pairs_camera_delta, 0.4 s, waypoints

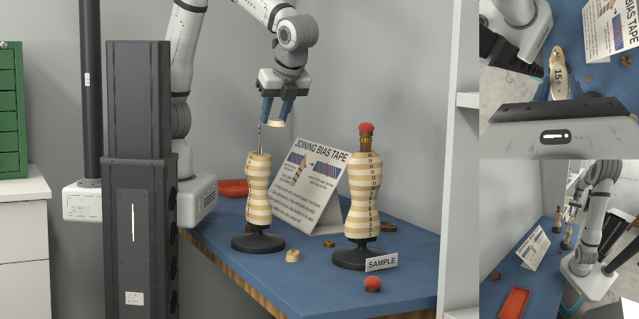R 79 -99 1586, -20 76 62, 93 -6 36, 36. Base. Camera 495, 1 -99 -17

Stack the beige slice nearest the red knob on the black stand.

position x=-29 y=-9 z=+64 rotation rx=+0.4 ry=+0.1 rz=-0.2 grip=-10 | base forward=+0 left=+0 turn_left=+0.0
